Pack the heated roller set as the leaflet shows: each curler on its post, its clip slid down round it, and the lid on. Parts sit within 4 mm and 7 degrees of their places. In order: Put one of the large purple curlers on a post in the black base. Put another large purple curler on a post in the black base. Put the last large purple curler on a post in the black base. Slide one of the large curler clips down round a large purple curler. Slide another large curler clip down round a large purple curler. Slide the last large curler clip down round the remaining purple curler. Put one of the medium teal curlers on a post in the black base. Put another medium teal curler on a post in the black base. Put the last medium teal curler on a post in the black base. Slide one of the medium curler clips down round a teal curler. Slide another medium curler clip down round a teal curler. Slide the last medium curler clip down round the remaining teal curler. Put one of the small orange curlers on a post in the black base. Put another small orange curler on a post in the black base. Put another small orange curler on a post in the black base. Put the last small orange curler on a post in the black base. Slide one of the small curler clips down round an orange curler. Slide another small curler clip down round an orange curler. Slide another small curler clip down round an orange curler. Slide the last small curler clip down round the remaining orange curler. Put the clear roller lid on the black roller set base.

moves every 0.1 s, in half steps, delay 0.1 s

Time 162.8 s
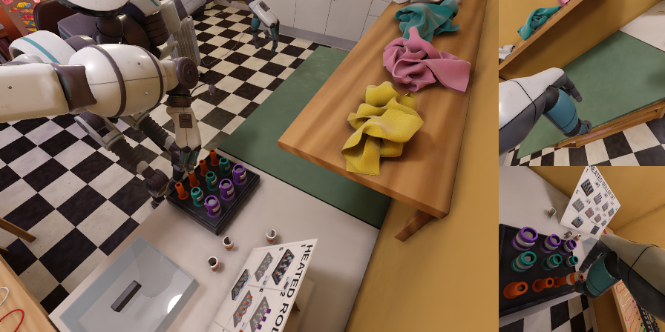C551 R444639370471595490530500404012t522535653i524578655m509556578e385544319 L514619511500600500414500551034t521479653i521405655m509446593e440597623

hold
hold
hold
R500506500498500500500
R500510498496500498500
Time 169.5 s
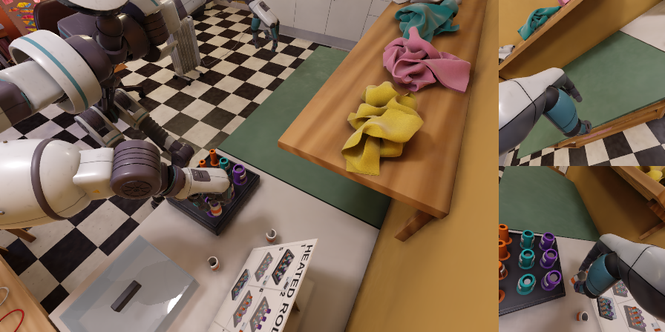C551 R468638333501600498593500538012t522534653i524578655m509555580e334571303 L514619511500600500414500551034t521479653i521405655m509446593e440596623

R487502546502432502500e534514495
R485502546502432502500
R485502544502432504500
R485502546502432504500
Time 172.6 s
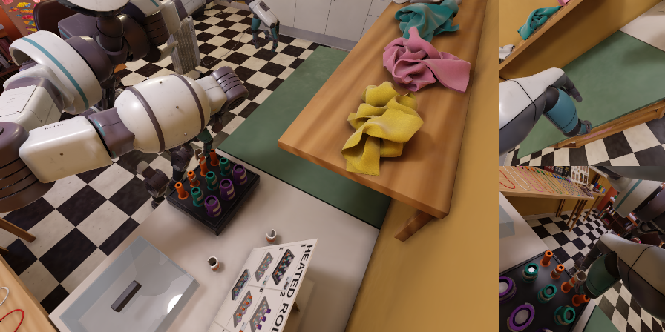C551 R451640381500600500402500522012t522534653i524578655m509555580e394571313 L514619511500600500414500551034t521479653i521405655m509446593e440597623

R502508506
R502510504
R500510500
R500512500
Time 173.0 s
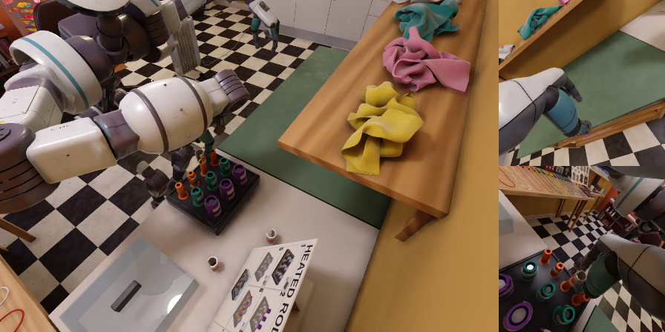C551 R451642382499600501402499521012t522534653i524578655m509555580e395572314 L514619511500600500414500551034t521479653i521405655m509446593e440597623

R500516500
R500526500
R500536500
R500540500
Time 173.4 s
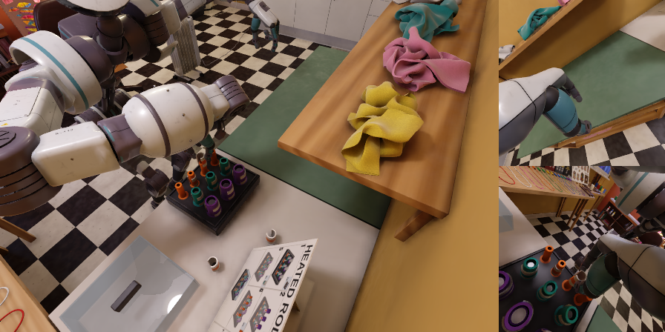C551 R451646382499600501402499521012t522534653i524578655m509555580e396574313 L514619511500600500414500551034t521479653i521405655m509446593e440597623

R500542500e508526500
R500538500e504524498
R500534500e502518498
R500524500e504516500
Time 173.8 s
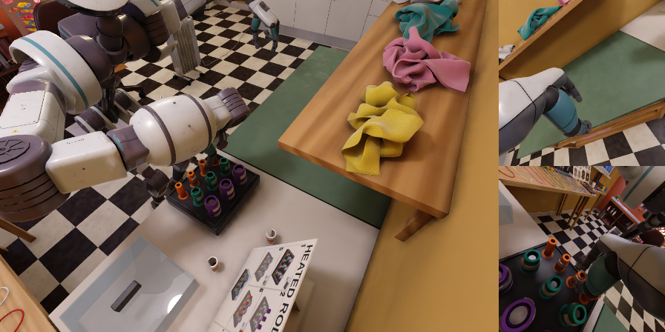C551 R451655382499600501402499521012t522534653i524578655m509555580e397578313 L514619511500600500414500551034t521479653i521405655m509446593e440597623

R500516500
hold
R500502500
hold
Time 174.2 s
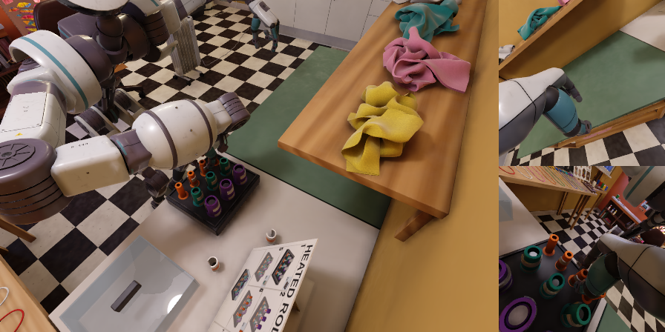C551 R451658382499600501402499521012t522534653i524577655m509555580e397581313 L514619511500600500414500551034t521479653i521405655m509446593e440597623

Rt502512497i501489497m500501499
Rt502509498i501492498m500500499 L500502498t500499500i500502500
Rt500503499i500497499 L500504486500502500500t500495500i501505500
R500500500t500499500i501500500m500499501 L501508470i501506500
Ri500501500 L499512444500506500500
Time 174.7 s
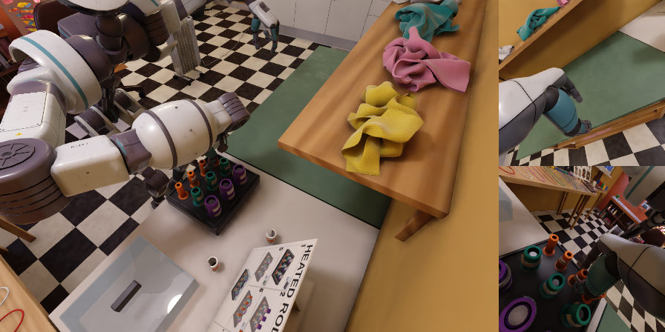C551 R451658382499600501402499521013t522533653i523578655m509556579e397581313 L514620510500600500414500552030t521477653i522408655m509446593e441596623

Rt500499500 L497518418500508500500t500497500
Ri500501500 L494520392500510500500t500499500i500503499
R500498500t500497500i500503500 L492522376500512500500t500495500i500507499m500500498
R500484500t500493500i499509499m500500504 L490522368500512500500t500499500i499500500m500500501
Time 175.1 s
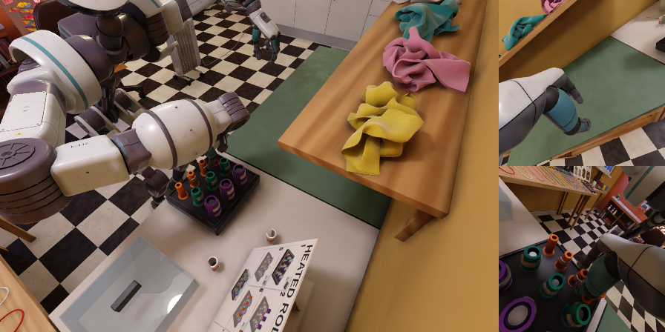C551 R451657382499600501402499521015t522532653i524580655m509555580e397581313 L513623491500600500418500557024t521474653i522412654m509446593e456594616

R500464498500502500500t500494500m500500507 L488520366500512500500t500498500i500501500m500500501
R494442494500510500500t500498500i499505500m500499509 L486518368498512498500t500501500i500497500e614490398
R488432488500520500500t500501500m500500507 L484520370498512498500e602488396
R480452478500534500500t500502500m500500506 L482520370498514498500e594490390
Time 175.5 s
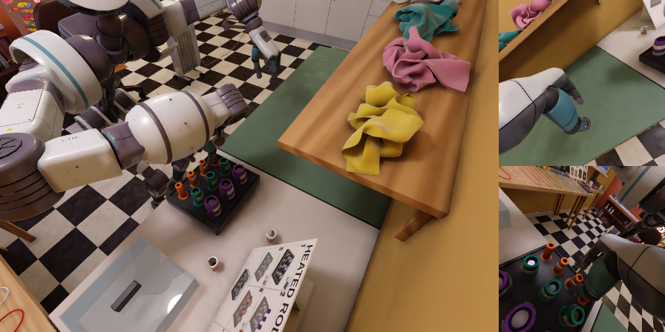C551 R451649381499600500403499525024t521527653i523588655m509554588e395577313 L511628462500600500423499564022t522472653i523413654m509446593e483592596

R475478468500546500500m500500503 L480520368500514500500e590496382
R467496459500558502500m500500502 L478522368500512500500e582502373
R465498455500564500500 L478520370498512498500e568498371
R463500455502566500500 L474520372498512498500e560504373
